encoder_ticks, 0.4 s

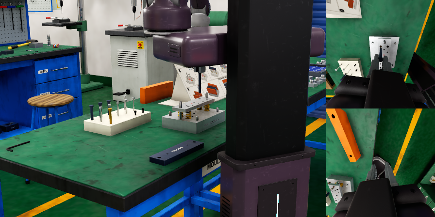R joints 45 35 31 95 1 19 -7, 329 -453 179, 1 0 -100, -63 -78 -1, 26. L joints -39 45 23 76 0 35 -30, 418 -100 196, 0 1 -100, -94 -34 0, 14. Torso joints 900. Base. Camera -1123 713 487, 89 -38 -25, -40 -92 -2
2556,2445,2398,3124,2061,2269,1972,26,1604,2564,2308,2917,2042,2452,1702,14,900,0,0,2048

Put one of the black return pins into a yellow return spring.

2556,2445,2398,3125,2061,2269,1971,26,1603,2594,2320,2904,2037,2413,1708,0,900,0,0,2048
